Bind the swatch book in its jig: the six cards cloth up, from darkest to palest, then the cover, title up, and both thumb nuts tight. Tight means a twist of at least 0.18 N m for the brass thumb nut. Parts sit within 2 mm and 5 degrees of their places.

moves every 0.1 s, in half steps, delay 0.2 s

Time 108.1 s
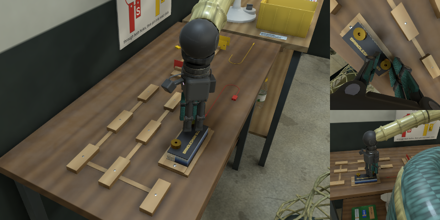C537 R517626407499600500488500599036e569532509

hold
R500500500500510500500
R500500500500548500500e500492497
R500500500500586500500e501484496
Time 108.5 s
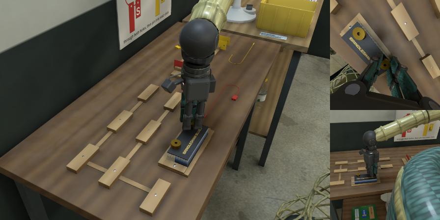C537 R517626407500600500489500599022e569532509

R500500500500600500500e500478489
R501500499501602501500e500476489
R501500499501602501500
R500500500500602500500e500472483
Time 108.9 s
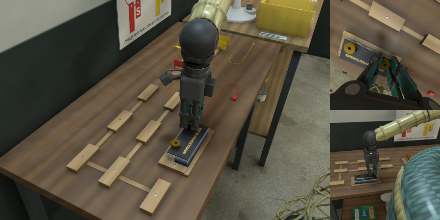C537 R517626407500600500541500591022e569529508

R500500500500600500500e502476487
R500500500500600500500e502474484
R500500500500604500500e503470486
R500500500500602500500e502470482
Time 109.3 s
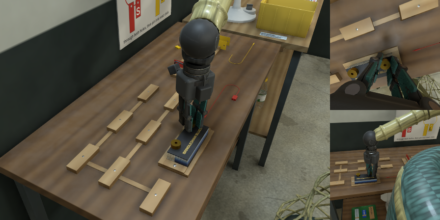C537 R517626407499600500596501527022e569521504

R500500500500602500500e502466479
R500500500500604500500e503466477
R500500500500602500500e502466476
R500500500500602500500e502464473
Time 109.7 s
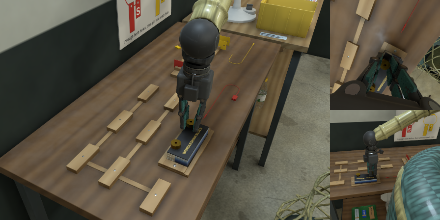C537 R517626407499600500588501452022e570514500

R500500500501604499500e503460469
R500500500501606499500e503460466
R500500500500606500500e505458465
R500500500501608501500e505454459
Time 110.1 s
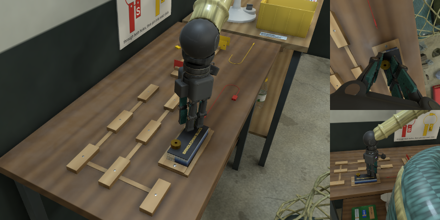C537 R517626407500600500527500404022e571506494

R500500500501608501500
R500500500500610500500e508450448
R500500500500612500500e508450445
R500500500501612499500e508450437
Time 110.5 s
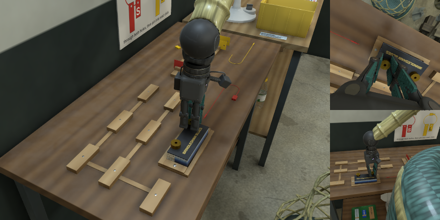C537 R517626407499600500457499410022e572498487

R499500501501614499500e510448429
R500500500501616501500e511448422
R500500500501618501500
R500500500501616499500e514454411
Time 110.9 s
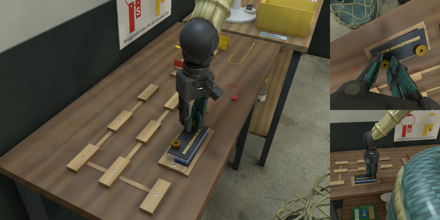C537 R517626407500600500401499485022e575484470

R499500501503580500500
R499500501501534501500
hold
hold
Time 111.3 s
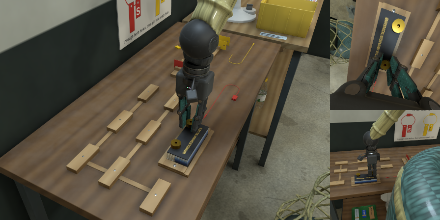C537 R517626407499600500415499552022e577477456

hold
R500500500500498500514
hold
hold
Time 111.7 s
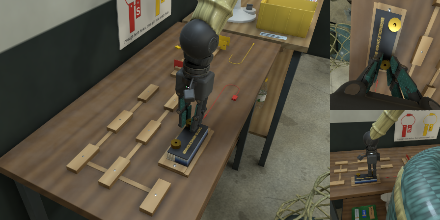C537 R517626407499600500415499553022e577477457

hold
hold
R501500499500466500500e494514528
R501500499500416500500e487534568
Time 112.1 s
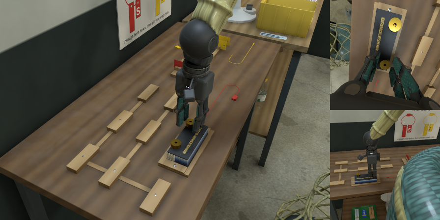C537 R517626407499600500415499552036e577477456

R500502503500388500500e484546585
R499502501500382500500e486552583
R500500497500386500500e487554576
R500500497500388500500e489554569
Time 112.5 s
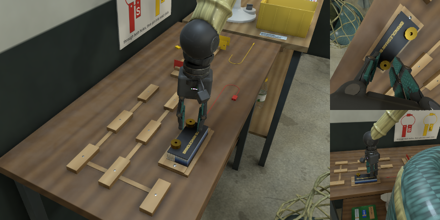C537 R517627407499600500400499502036e575483468

R500500500500388500500e489554563
R500500500500390500500e490552556
R501500499500390500500e492550549
R501500499500392500500e494548542
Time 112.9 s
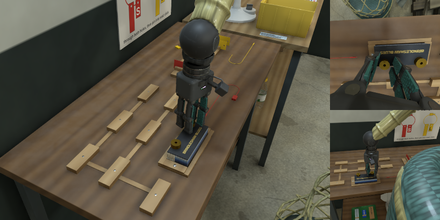C537 R517626407499600500443499418036e572498487

R500500500500394500500e494548539
R500500500500394500500
R500502497500396500500e494540528
R500500497500394500500e494544528
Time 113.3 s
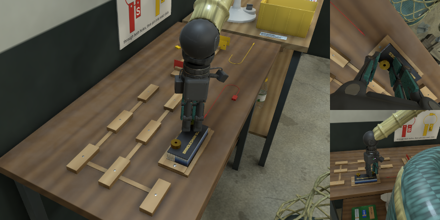C537 R517626407499600500511500401036e571506494

R500500500500396500500e495540527
R500500500500400500500e495536521
R501500499500398500500e497534520
R500500500500398500500e497532517
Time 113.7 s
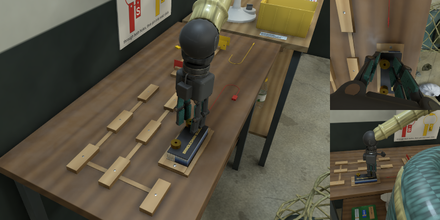C537 R517626407499600500579500439036e570514500

R500500500500398500500e497532517
R500502500500398500500
R501500499500400500500e498528513
R500498500500400500500e500530517
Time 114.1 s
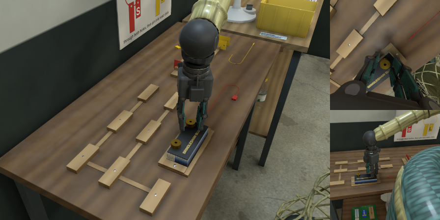C537 R517627407500600500598500522036e569523505

R500500500500398500500e498528513
R500502500500396500500e497524508
R500500497500398500500e498524510
R500498497500398500500
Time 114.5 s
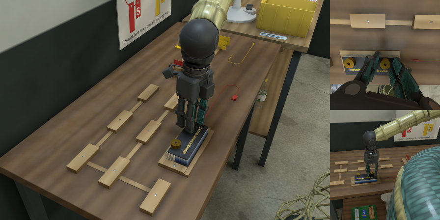C537 R517627407500600500554500584036e569529508

R500500500500416500500e498520507
R500500500500454500500
hold
hold
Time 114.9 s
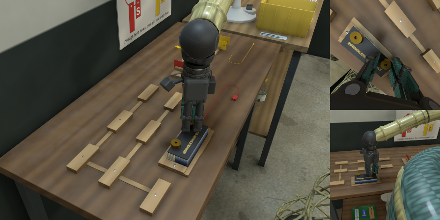C537 R517626407500600500490500599036e568533510

R500500500500500500473
R500500500
hold
hold
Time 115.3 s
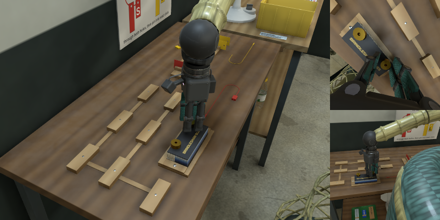C537 R517627407499600500488500599031e569533510

R501500499500502500500
R500500500500534500500
R500500500500576500500e501484496
R500500500500596500500e500484492
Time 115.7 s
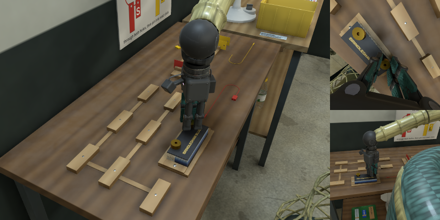C537 R517627407500600500492500600023e569532509

R500500500500600500500e502478490
R500500500500600500500e502476490
R500500500501600501500e500476489
R500500500501600501500
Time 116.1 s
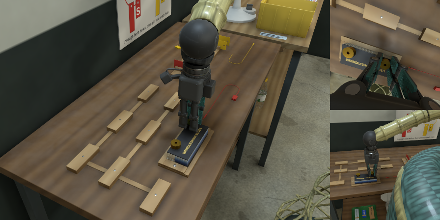C537 R517627407500600500552500585023e569529508

R500500500500600500500e502472484
R500500500500600500500e502474484
R500500500500602500500e502472484
R500500500500604500500e502470482
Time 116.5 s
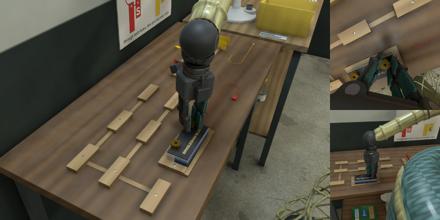C537 R517627407499600500599501517023e569521504

R500500500500604500500e503466480
R500500500500606500500e503464477
R500500500501606499500e502464473
R500500500501606499500e502464473
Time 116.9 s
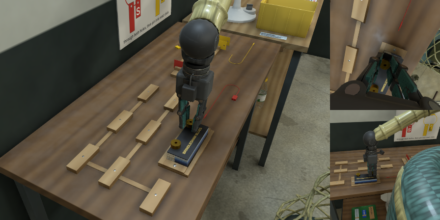C537 R517627407499600500581500441023e570514500

R500500500501606501500e503460469
R500502500501606501500
R500502500500606500500e505456462
R500502500500606500500e505458462
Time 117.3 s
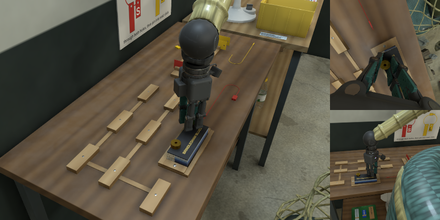C537 R517627407499600500514500401023e571505494

R500502500500608500500e505454456
R500502500501610499500e507452449
R500502500503610500500e508450442
R500502500503610500500
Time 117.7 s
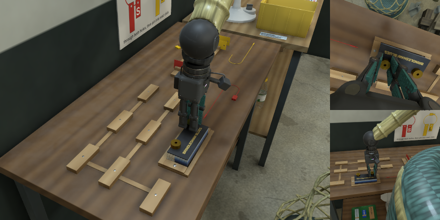C537 R517627407499600499437499423023e572495484

R500502500500614500500e510446427
R500502500501614501500e511450425
R500502500503614500500
R500502500503586500500e510464432
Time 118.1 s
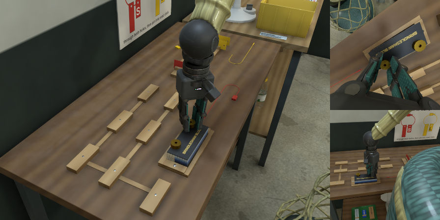C537 R517627407500600499401500486022e574487474

R500502500501538501500
hold
hold
hold
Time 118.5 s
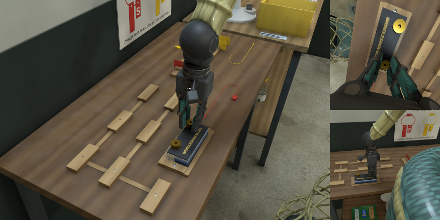C537 R517627407499600500411499546022e576480461

R500500500500498500514
hold
hold
R500500497
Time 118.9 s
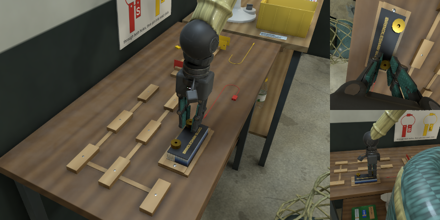C537 R517627407499600500411500546034e576480462

hold
R500500500500468500500
R500500500500420500500e489530555
R501500501500392500500e486548578
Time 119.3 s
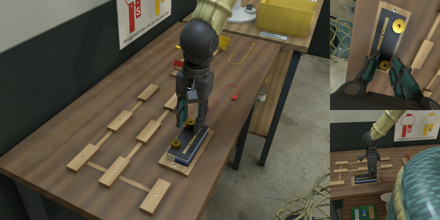C537 R517627407499600500409499542036e576480463

R500500500500384500500e486554580
R501500499500384500500e487556573
R500500497500384500500e489554563
R499502499500390500500e490552556
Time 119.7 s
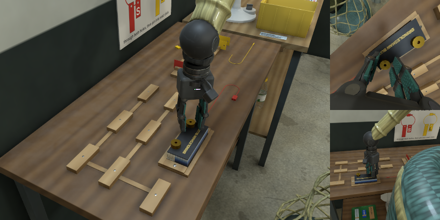C537 R517627407499600500403499475036e574488476

R500500500500392500500e491554551
R500500500500394500500
R500500500500394500500e494544537
R501500499500392500500e494548537
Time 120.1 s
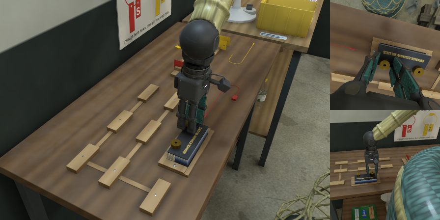C537 R517627407499600500456500410036e571500489

R500500500500392500500e494546534
R500500500500394500500e495542530
R500500497500396500500
R500502497500398500500e495536521
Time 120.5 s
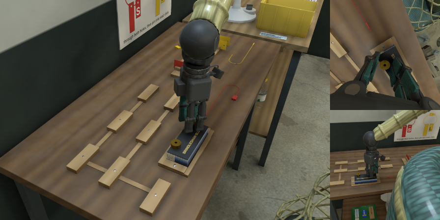C537 R517627407499600500535500406036e570510497

R500500500500396500500e497538523
R500500500500398500500e497534520
R500500500500400500500e497532517
R501500499500398500500e497530514
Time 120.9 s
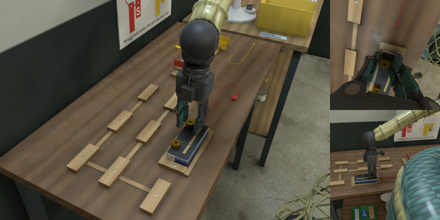C537 R517627407499600500592500460036e569518502

R501502499500398500500e497528511
R500500500500398500500e498528513
R500500500500398500500e498528513
R500500500500398500500e498526513
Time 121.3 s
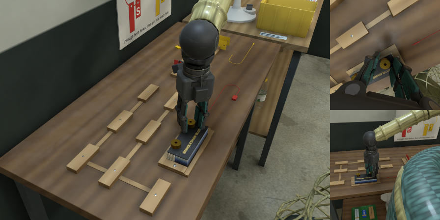C537 R517627407500600500589500545036e569526507

R500500500500398500500e498524510
R499500499500400500500e500522511
R500500497500398500500e500522511
R501500499500408500500
